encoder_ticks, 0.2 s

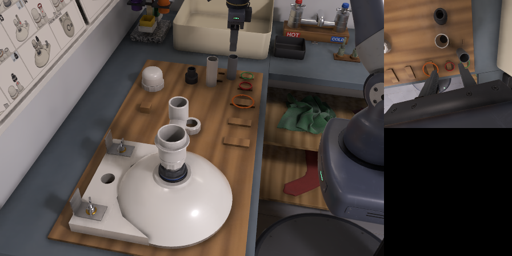R joints 41 43 74 0 63 -47, 448 -332 931, 0 0 -100, 11 -99 0, 48. Torso joints 490. Base. Camera 364 744 1494, 14 -75 -65, -98 -21 2
2511,2532,2894,2049,2765,1510,48,490,0,0,2048

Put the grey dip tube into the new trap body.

2549,2585,2850,2047,2754,1474,48,490,0,0,2048
